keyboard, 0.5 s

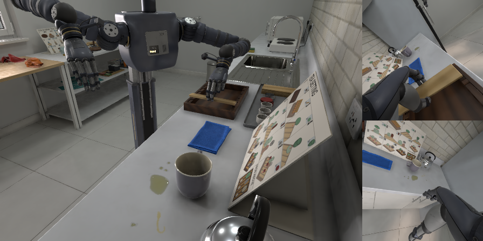R -299 240 705, 0 100 0, 58 0 -82, 96, tips 15 -12 123, 21 106 124, 4 106 125, -13 107 122, -28 104 102. L 144 392 940, -7 99 -15, 41 16 90, 37, tips 15 -21 124, 24 -73 125, 6 -73 125, -10 -42 56, -22 -42 51. Base. Camera 1364, 0 48 88, 100 0 0

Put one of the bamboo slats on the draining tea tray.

L> a2 f7 s1 x15
